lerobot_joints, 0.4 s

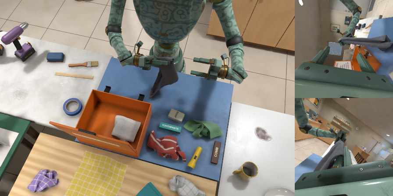R joints 27 12 -33 98 125 -63 -98, 421 72 322, 0 99 14, 71 -10 70, 3. L joints 16 31 6 98 157 -110 -128, 408 215 322, 1 -100 0, 9 0 -100, 86. Torso joints 410. Base. Camera 1177 200 1368, -46 -14 -88, -25 97 -2
{"right_j1.pos": 27.3, "right_j2.pos": 11.7, "right_j3.pos": -32.7, "right_j4.pos": 98.0, "right_j5.pos": 124.9, "right_j6.pos": -62.7, "right_j7.pos": -98.2, "right_grip.pos": 3, "left_j1.pos": 16.3, "left_j2.pos": 31.0, "left_j3.pos": 5.6, "left_j4.pos": 98.5, "left_j5.pos": 156.5, "left_j6.pos": -109.5, "left_j7.pos": -127.5, "left_grip.pos": 78, "t1.pos": 409.7, "forward.pos": 0.0, "left.pos": 0.0, "turn_left.pos": 0.0}

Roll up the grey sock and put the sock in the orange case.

{"right_j1.pos": 28.7, "right_j2.pos": 13.9, "right_j3.pos": -35.3, "right_j4.pos": 98.2, "right_j5.pos": 126.7, "right_j6.pos": -59.6, "right_j7.pos": -85.2, "right_grip.pos": 0, "left_j1.pos": 16.3, "left_j2.pos": 31.0, "left_j3.pos": 5.6, "left_j4.pos": 98.5, "left_j5.pos": 156.5, "left_j6.pos": -109.5, "left_j7.pos": -127.6, "left_grip.pos": 78, "t1.pos": 409.7, "forward.pos": -0.2, "left.pos": -0.1, "turn_left.pos": 0.0}
